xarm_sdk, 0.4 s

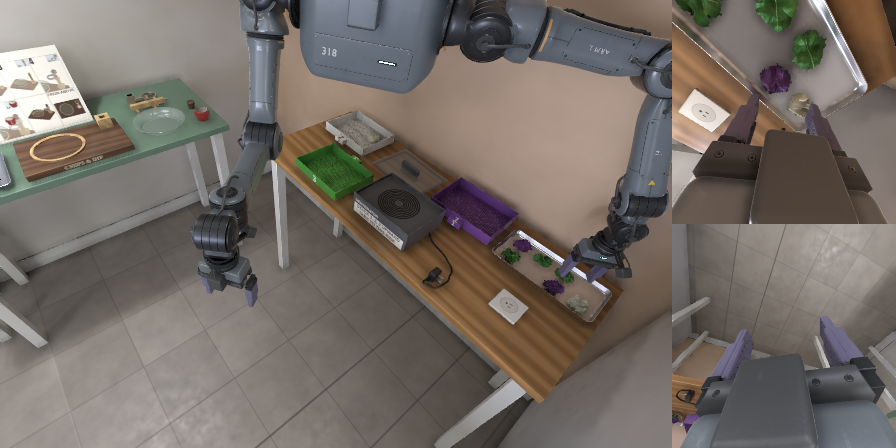R 516 -147 160, 0 0 -100, 0 -100 0, 94. L 101 708 98, -2 -1 -100, -8 100 -1, 66. Base. Camera 882 163 876, -67 -15 -73, -29 95 7
right.set_servo_cartesian([516.1, -147.3, 159.6, -180.0, 0.0, 0.0])
right.set_gripper_position(850)
left.set_servo_cartesian([100.8, 708.2, 97.9, -179.7, -1.1, -175.4])
left.set_gripper_position(598)
base.move(0.0, 0.0, 0.0)

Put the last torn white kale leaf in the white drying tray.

right.set_servo_cartesian([516.0, -147.5, 159.6, -180.0, 0.0, 0.0])
left.set_servo_cartesian([133.1, 749.0, 71.9, -180.1, -0.3, -176.7])
